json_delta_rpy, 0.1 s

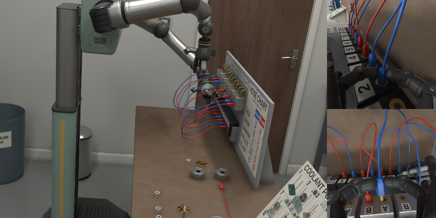R 536 -14 281, 3 5 -100, -3 100 5, 7, tips 0 -15 127, 23 78 145, 0 10 129, -23 77 145. L 636 108 84, 16 -86 -48, -1 48 -88, 8, tips 0 16 128, 23 -87 141, 0 -10 130, -23 -78 145. Base. Camera 235 -2006 818, 6 94 -34, 100 -3 9

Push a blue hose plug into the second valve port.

{"right": {"position": {"x": -0.1, "y": 0.3, "z": 0.1}, "grip": 0.00}, "left": {"position": {"x": -0.9, "y": 0.5, "z": 0.1}, "grip": 0.05, "thumb": {"thumb_x": 0.0, "thumb_y": 2.5, "thumb_z": 1.0}, "middle": {"middle_x": 0.0, "middle_y": -3.7, "middle_z": 2.1}}, "base": {"forward": 0.3, "left": -0.1, "turn_left": 0.0}}
